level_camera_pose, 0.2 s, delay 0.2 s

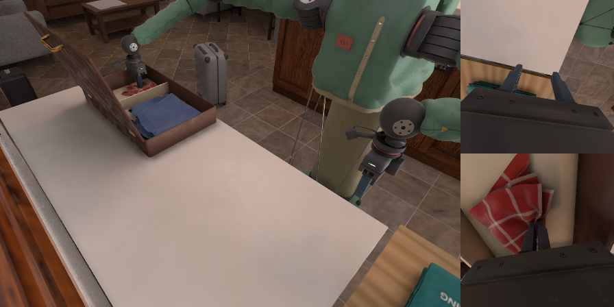R -461 716 1317, 2 100 -3, -72 4 69, 5. L 362 546 483, -5 100 -5, 73 7 68, 59. Base. Camera 736, 1 67 74, 100 -1 0
R385679579502600497428504569005 L590637371495600495573507568059 B500500500

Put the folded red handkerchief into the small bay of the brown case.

R385679579503600497428504569000 L590637371494600495573507568059
